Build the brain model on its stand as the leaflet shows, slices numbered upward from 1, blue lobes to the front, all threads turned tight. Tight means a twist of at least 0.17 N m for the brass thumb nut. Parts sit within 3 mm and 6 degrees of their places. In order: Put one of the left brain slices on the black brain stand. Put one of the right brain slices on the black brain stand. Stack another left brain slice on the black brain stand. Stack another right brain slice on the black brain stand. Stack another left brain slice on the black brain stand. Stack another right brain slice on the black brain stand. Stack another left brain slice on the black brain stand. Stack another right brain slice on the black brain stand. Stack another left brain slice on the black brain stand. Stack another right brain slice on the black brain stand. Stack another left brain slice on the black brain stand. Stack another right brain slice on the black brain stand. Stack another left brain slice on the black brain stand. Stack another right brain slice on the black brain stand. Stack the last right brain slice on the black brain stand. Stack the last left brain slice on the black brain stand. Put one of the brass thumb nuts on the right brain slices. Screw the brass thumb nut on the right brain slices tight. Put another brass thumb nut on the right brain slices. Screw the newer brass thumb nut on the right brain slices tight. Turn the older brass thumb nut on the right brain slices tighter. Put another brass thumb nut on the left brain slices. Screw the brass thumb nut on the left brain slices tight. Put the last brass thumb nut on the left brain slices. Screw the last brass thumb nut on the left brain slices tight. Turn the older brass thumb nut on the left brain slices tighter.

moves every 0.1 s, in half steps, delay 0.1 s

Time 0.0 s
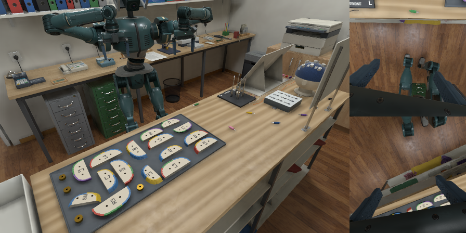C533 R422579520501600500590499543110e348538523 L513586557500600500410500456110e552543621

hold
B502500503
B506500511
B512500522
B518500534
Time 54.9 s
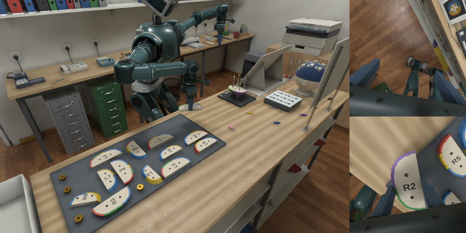C533 R521632477499600500508500400052e449573448 L581590633501600500487500401110e543558695

R596466570500536498500e630488503
R594466572500536500500e626488517
R590468574500536500500e619486525
R586466580500536498500
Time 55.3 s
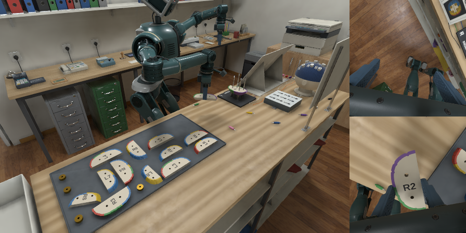C533 R543624492499600500481500402052e478572449 L581590633501600500487500401110e543557695

R584464584500536498500
R584464584500536498500
R582466584500534500500
R582470584500534500500
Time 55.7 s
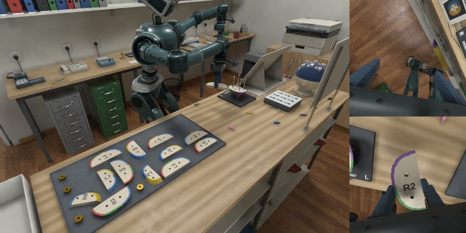C533 R562616511500600500454499411052e504568459 L581590633501600500487500401110e543558695

R588476584500532498500
R592486582500530498500
R596496578500528498500
R598504573500524498500
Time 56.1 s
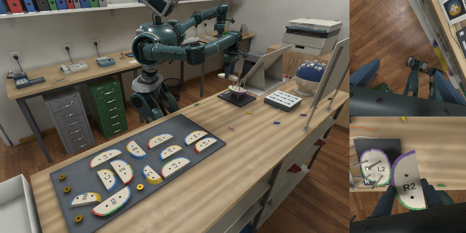C533 R582612529499600500434499425052e524565478 L581590633501600500487500401110e543558695

R594508568500520498500
R584510558500516498500
R567508546500514496500
R551506533500510496500
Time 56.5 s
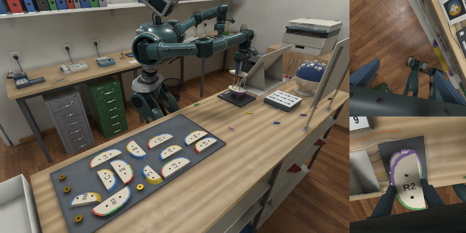C533 R601613544499600500424499435053e537565503 L581590633501600500487500401110e543558695

R533504519500506498500
R514504506
hold
hold
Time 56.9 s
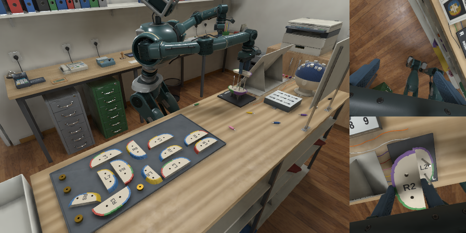C533 R607614547500600500421500439053e539566515 L581590633501600500487500401110e543558695

hold
hold
R500504500
R498506500
R498508500
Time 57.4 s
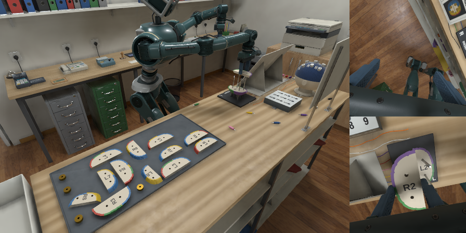C533 R607615547500600500421500439053e539566515 L581590633501600500487500401110e543558695

R500510498
R500512498
R500512500
R500510500
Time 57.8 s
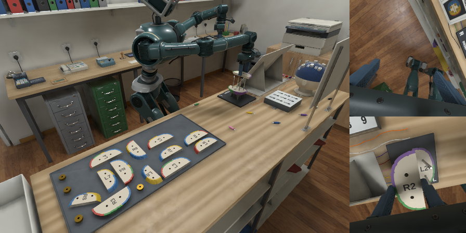C533 R606617547500600500421500439053e539567514 L581590633501600500487500401110e543558695

R500510500
R500510500
R500508500
R500504500
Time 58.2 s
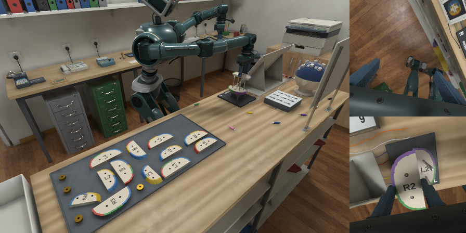C533 R606619547500600500421500439053e539568514 L581590633501600500487500401110e543558695

hold
hold
R500518500
R500536500
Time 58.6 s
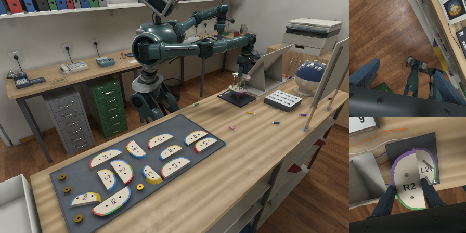C533 R607620547500600500421500439053e539568514 L581590633501600500487500401110e543558695

R500552500
R500560500
R500554500
R500542500
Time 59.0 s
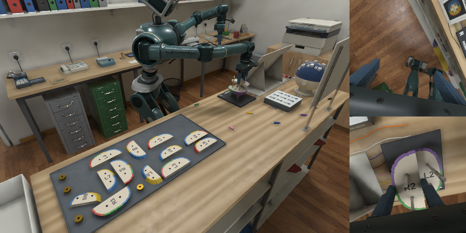C533 R607632547500600500421500439053e539574514 L581590633501600500487500401110e543558695

R498530502
R500520502
R500510500
hold
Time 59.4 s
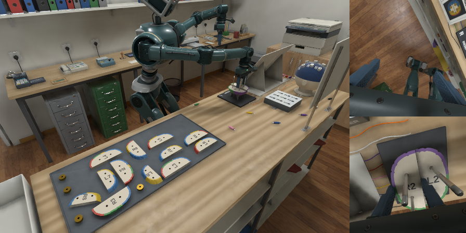C533 R607638547500600500421500439053e539578514 L581590633501600500487500401110e543558695

hold
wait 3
R502498500
hold
R500498500
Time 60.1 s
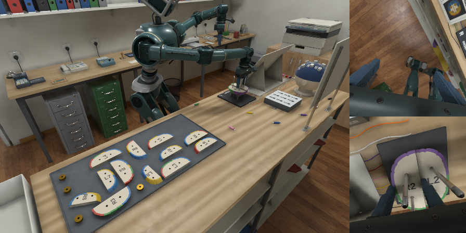C533 R607638547500600500421500439053e539578514 L581590633501600500487500401110e543558695

hold
hold
R500500500500500500513
hold
hold
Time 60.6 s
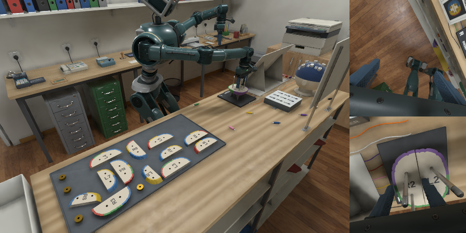C533 R607638547500600500421500439061e539578514 L581590633501600500487500401110e543558695

hold
R496490498
R492468494
R475464479
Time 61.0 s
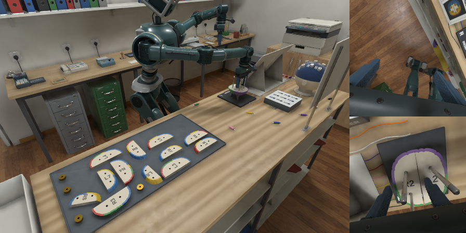C533 R606636547500600500421500439066e539577514 L581590633501600500487500401110e543558695

R447480457
R422494438
R406498426
R402498417500504502500e437488380
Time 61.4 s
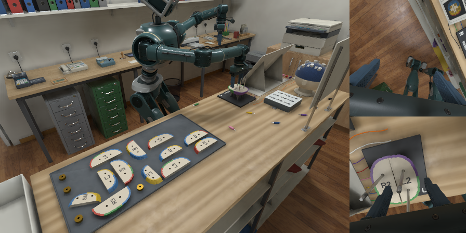C533 R593632536501600500421500439066e534574495 L581590633501600500487500401110e543558695

R408502406500514502500
R417506398500524502500
R423510392500532502500
R427512388500536502500
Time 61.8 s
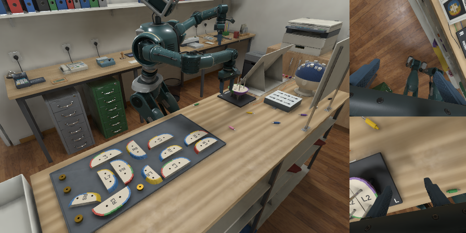C533 R574632515501600500414501450066e518573470 L581590633501600500487500401110e543558695

R431512386500538502500
R431512386500538502500
R431512388500538502500
R431512388500538502500e397496461
